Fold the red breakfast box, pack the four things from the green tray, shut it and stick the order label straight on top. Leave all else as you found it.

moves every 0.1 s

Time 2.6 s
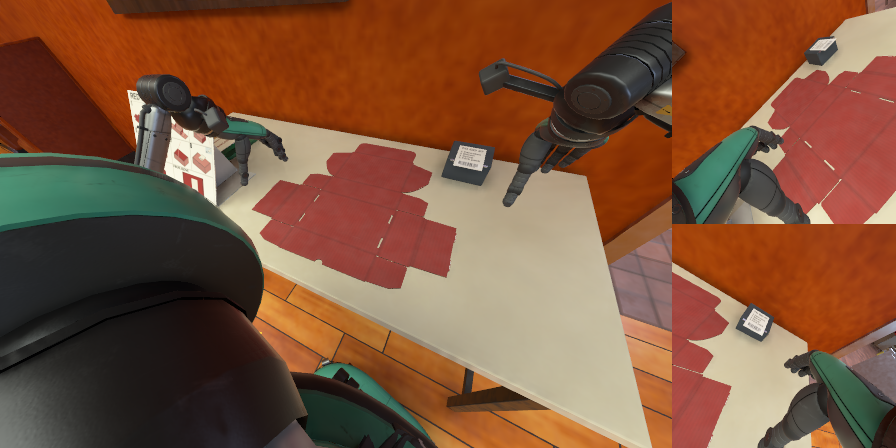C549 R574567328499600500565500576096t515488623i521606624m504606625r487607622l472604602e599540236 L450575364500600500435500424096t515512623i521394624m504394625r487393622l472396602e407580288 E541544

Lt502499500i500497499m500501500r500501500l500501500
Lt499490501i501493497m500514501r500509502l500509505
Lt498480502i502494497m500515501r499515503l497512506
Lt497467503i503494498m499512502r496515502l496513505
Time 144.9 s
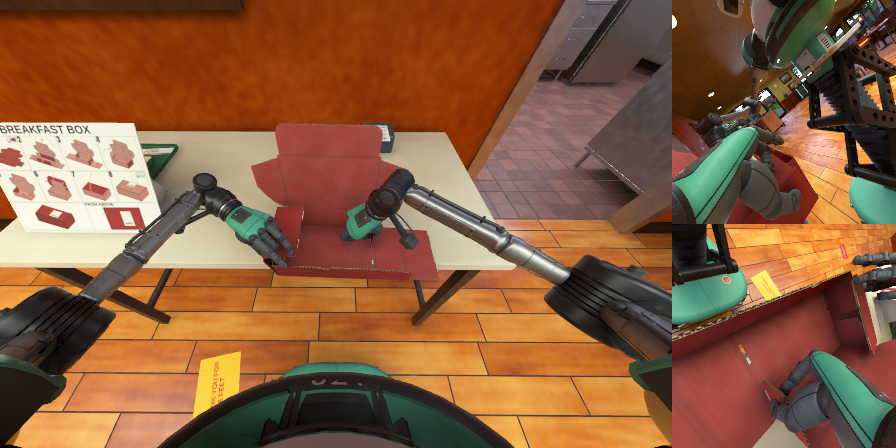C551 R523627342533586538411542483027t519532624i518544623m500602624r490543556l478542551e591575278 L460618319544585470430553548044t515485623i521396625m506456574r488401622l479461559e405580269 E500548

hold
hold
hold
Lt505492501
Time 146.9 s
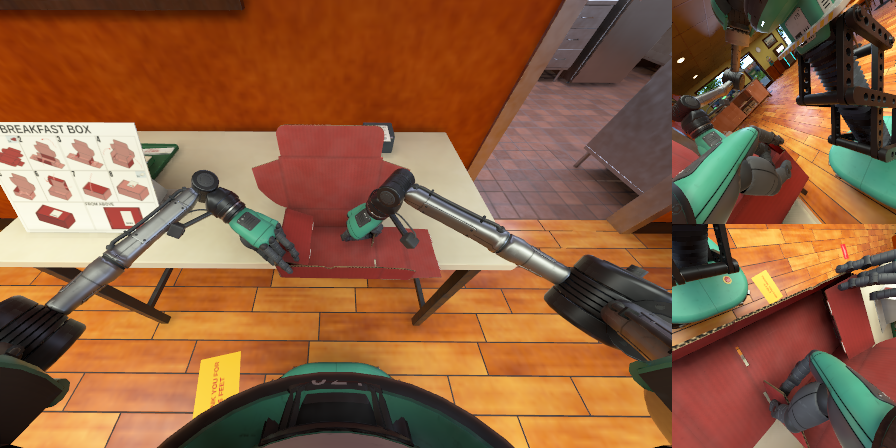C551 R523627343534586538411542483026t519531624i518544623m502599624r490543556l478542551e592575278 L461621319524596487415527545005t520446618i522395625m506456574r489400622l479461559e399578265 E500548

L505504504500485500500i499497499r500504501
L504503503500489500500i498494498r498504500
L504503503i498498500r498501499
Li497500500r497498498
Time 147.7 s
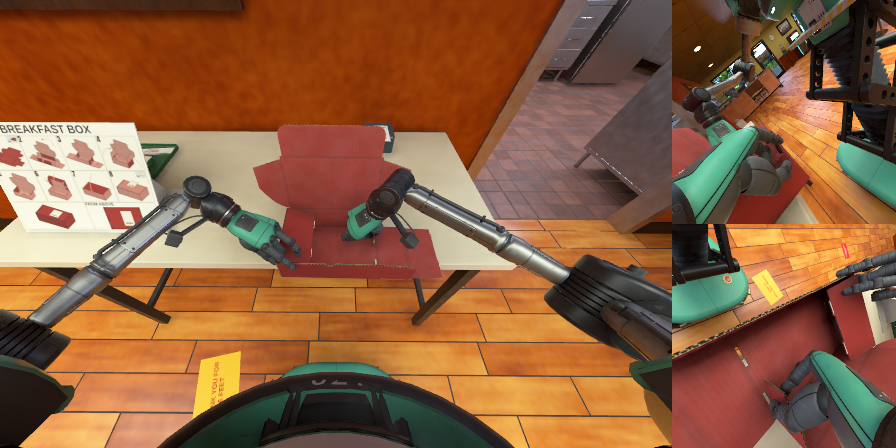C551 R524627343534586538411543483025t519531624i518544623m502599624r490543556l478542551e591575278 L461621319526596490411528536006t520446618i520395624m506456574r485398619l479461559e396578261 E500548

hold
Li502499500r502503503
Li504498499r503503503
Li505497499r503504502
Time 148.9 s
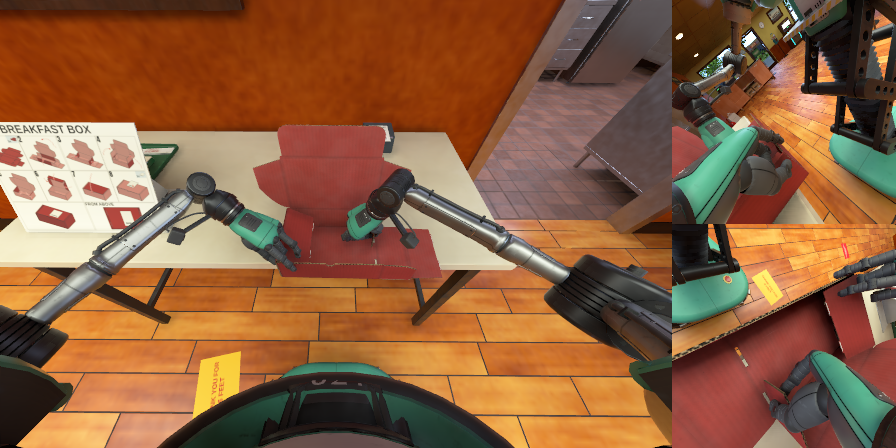C551 R524628343534586538411543483025t519531624i518544623m502598624r490543556l478542551e591575278 L461621320514599495409515538005t521446618i522394624m506457573r486400621l479461559e396577262 E500548

L504506502507502518500i498503501r496501502
L503507502504501512500t495499499i497506502r500503501
Lr504504500
hold
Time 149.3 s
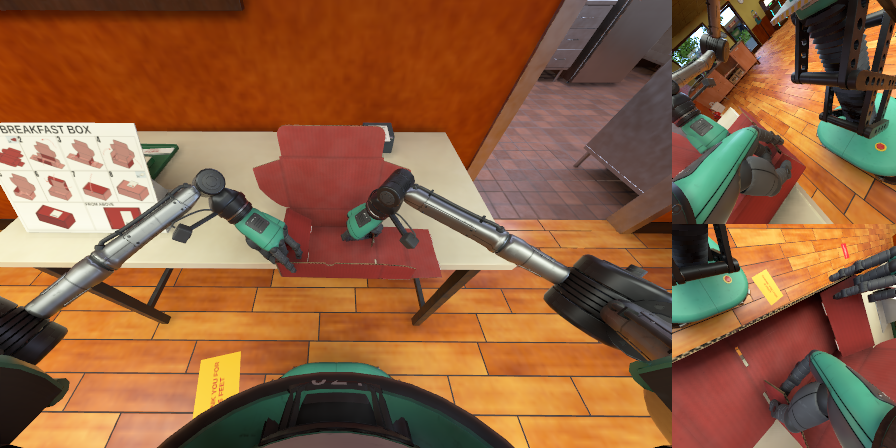C551 R523628343534586538411543483025t519531624i518544623m502599624r490543556l478542551e591575278 L461621320502600500408501540005t520447618i520396625m506458571r485401623l479461559e395575264 E500548

Li500498500r506500498
Li501498500r506498497
Lr502506500
Li501500500r498515501
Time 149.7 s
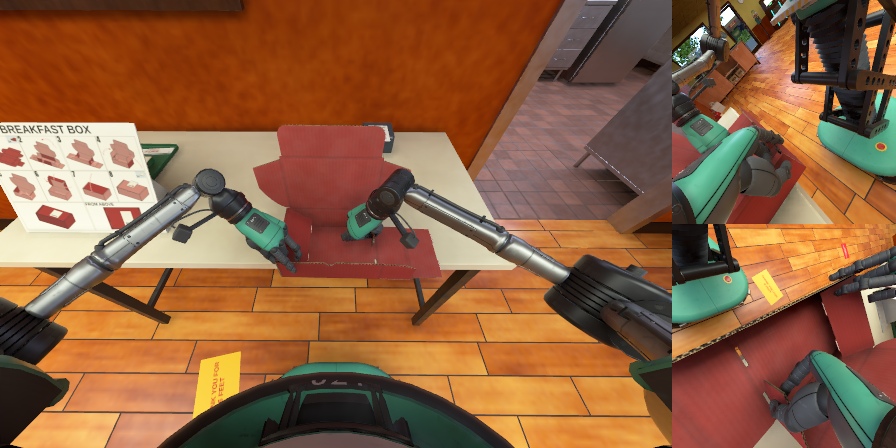C551 R523628343534586538411543483025t519531624i518544623m502599624r490543556l478542551e591575278 L461621320502600500408501540005t520447618i522395624m506458571r490402621l479461559e395575264 E500548

Li500503501r497515502
Li499506502r498508501
Lt497497499i499502501r500499500
Li498502501r500496500
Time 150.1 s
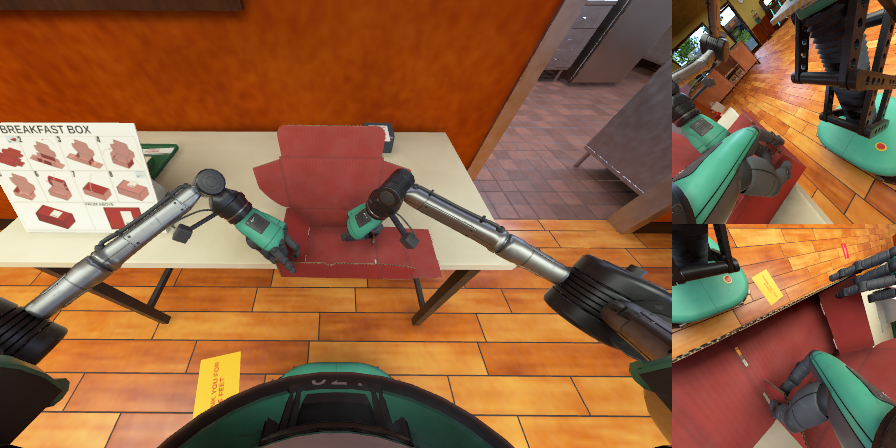C551 R523628343534586538411543483025t519531624i518544623m502599624r490543556l478542551e591575278 L461621320502600500408501540005t520447618i522396625m506457571r488410622l479461559e395575264 E500548

Li498500500
hold
hold
hold
Li500498499r500510500
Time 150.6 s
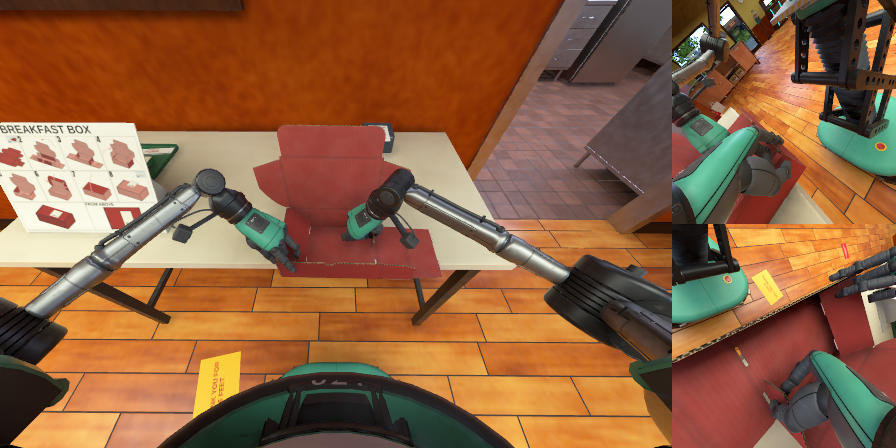C551 R523628343534586538411543483025t519531624i518544623m502599624r490543556l478542551e591575278 L461621320502600500408501540005t520447618i521395625m506457571r487408622l479461559e395575264 E500548

Li500497499r500514500
Li500496499
Lr500505500
Li499498499r500499500
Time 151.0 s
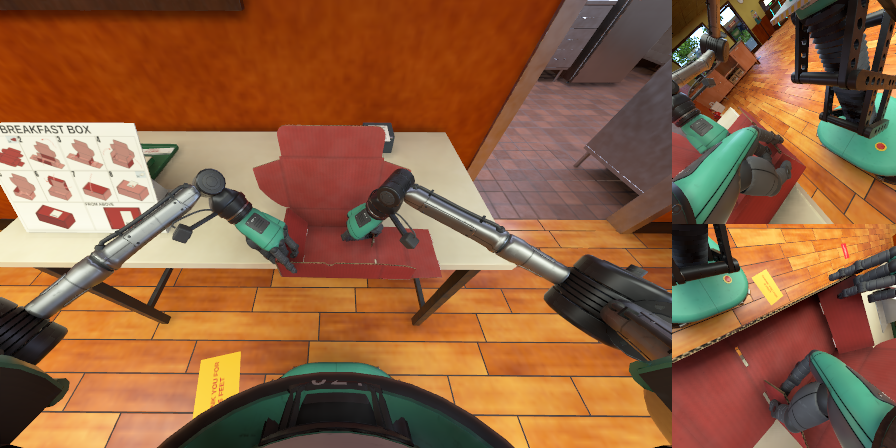C551 R523628343534586538411543483025t519531624i518544623m502599624r490543556l478542551e591575278 L461621320502600500408501540006t520447618i522393624m506457571r487416622l479461559e395575264 E500548

hold
Li498499500r500499500
hold
hold
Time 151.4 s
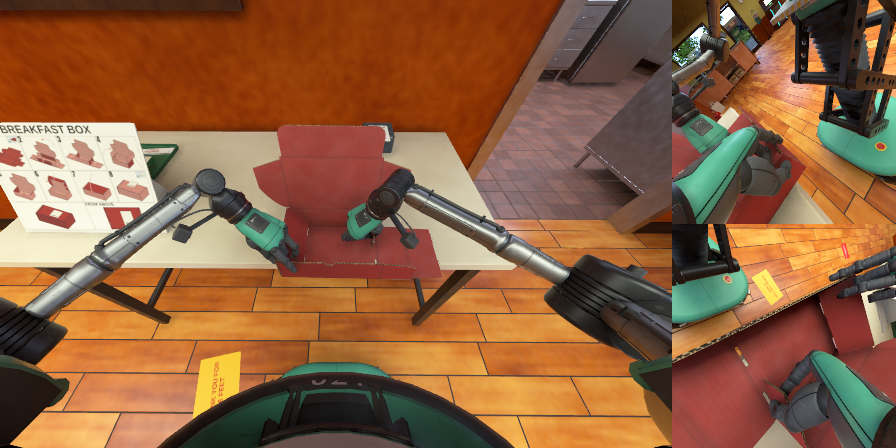C551 R523628343534586538411543483025t519531624i518544623m502599624r490543556l478542551e591575278 L461621320502600500408501540006t520446618i520393624m506457571r487415622l479461559e395575264 E500548

Li501502501r500512500
Li501506502
Li502506502r500510500
Li501506502r500504500
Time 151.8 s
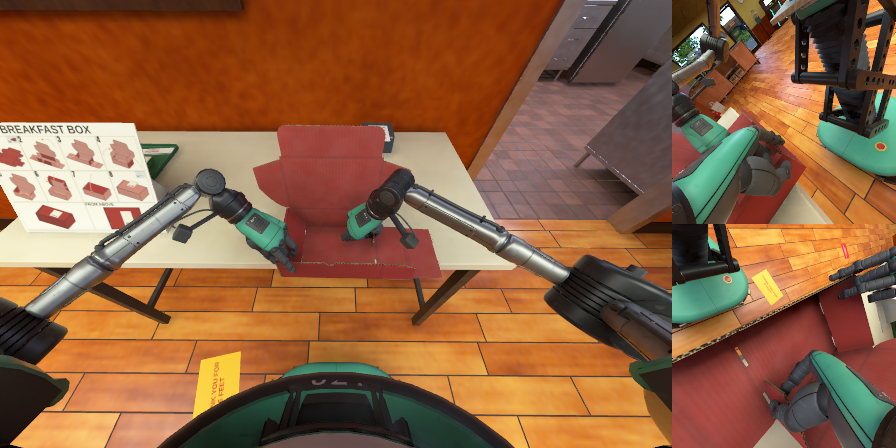C551 R523628343534586538411543483025t519531624i518544623m502599624r490543556l478542551e591575278 L461621320502600500408501540004t520447618i522397625m506457571r487421623l479461559e395575264 E500548

Li499506502r500501500
Li497505502
Li496501500
hold
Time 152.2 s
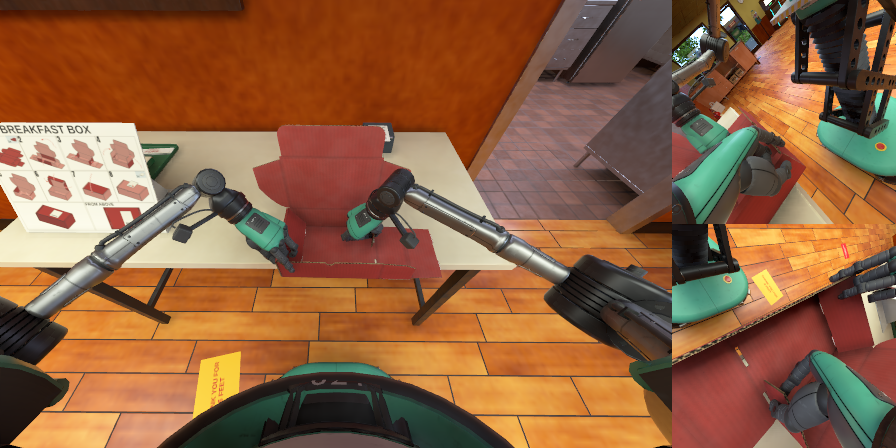C551 R523628343534586538411543483025t519531624i518544623m502599624r490543556l478542551e591575278 L461621320501600500408501540003t520447618i521400626m506457571r487420623l479461559e395575264 E500548

hold
hold
Li501493498r501508499
Li502492498r500511499
Li503491497
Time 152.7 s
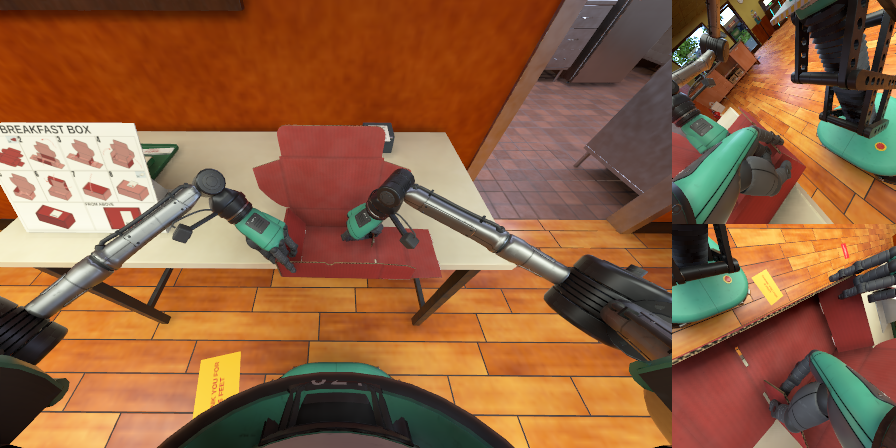C551 R523628343534586538411543483025t519531624i518544623m502599624r490543556l478542551e591575278 L461621320501600500408501540006t520447618i521394624m506457571r487423623l479461559e395575264 E500548

Lr500508500
Li500501500r501504500
Lr501503500
Li498504501
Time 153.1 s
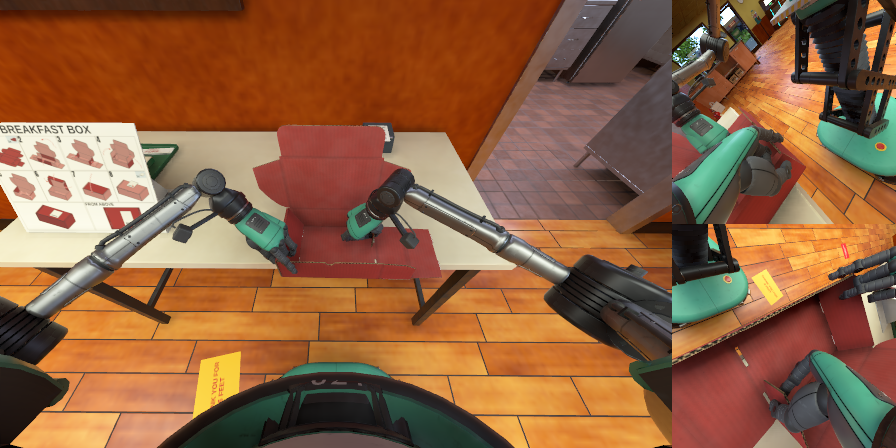C551 R523628343534586538411543483025t519531624i518544623m502599624r490543556l478542551e591575278 L461621320501600500408501540006t520447618i522393623m506457571r487425623l479461559e395575264 E500548

hold
hold
Li500503502r500511499
Lr500510499
hold
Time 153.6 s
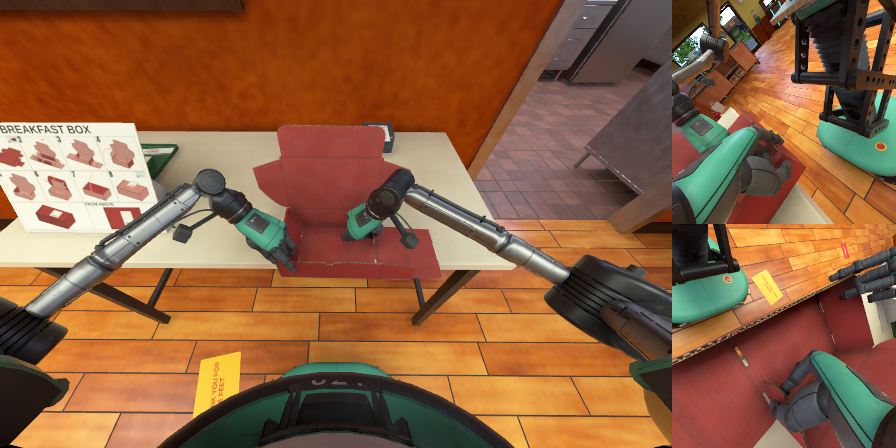C551 R523628343534586538411543483025t519531624i518544623m502599624r490543556l478542551e591575278 L461621320501600500408501540005t520447618i521396625m506457571r486429624l479461559e395575264 E500548

Li500499500r500505499
Li500497499
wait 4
Lr501510499
Li499498499
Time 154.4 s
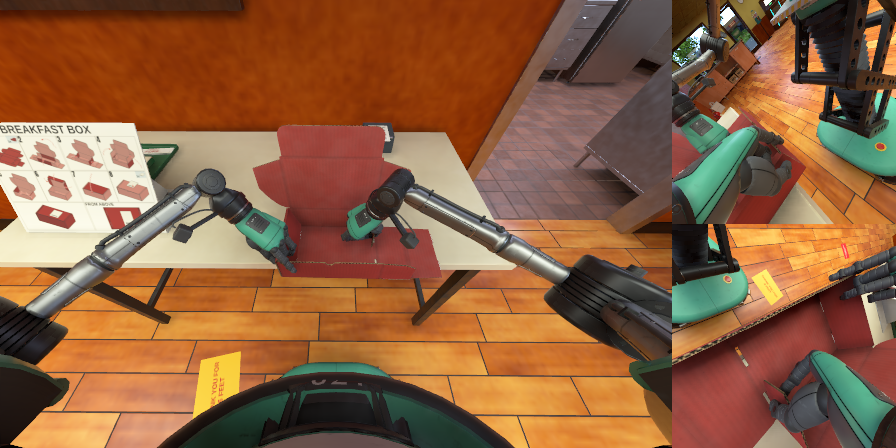C551 R523628343534586538411543483025t519531624i518544623m502599624r490543556l478542551e591575278 L461621320501600500408501540005t520447618i521395624m506457571r486429624l479461559e395575264 E500548

Li499497499
Lr501507499
Li500495498r500505499
Li500497499
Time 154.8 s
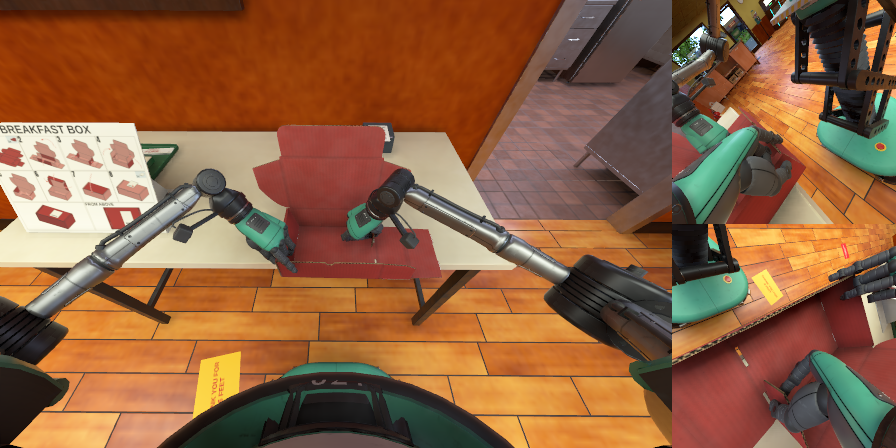C551 R523628343534586538411543483025t519531624i518544623m502599624r490543556l478542551e591575278 L461621320501600500408501540007t520447618i521392623m506457571r486432624l479461559e395575264 E500548

Li500501500
hold
hold
Li501502501r502511498
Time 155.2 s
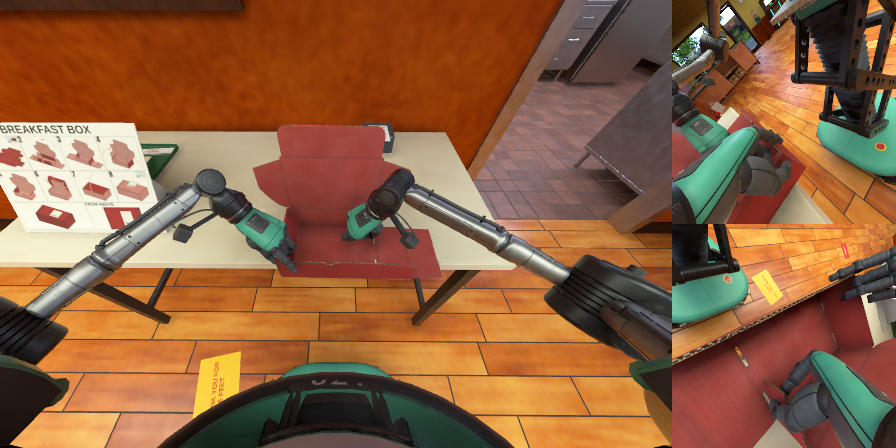C551 R523628343534586538411543483025t519531624i518544623m502599624r490543556l478542551e591575278 L461621320501600500408501540006t520447618i521393624m506457571r486433624l479461559e395575264 E500548

Li501503502r502513496
Li500502501
Li499500500r501509497
Li499498499r500506498
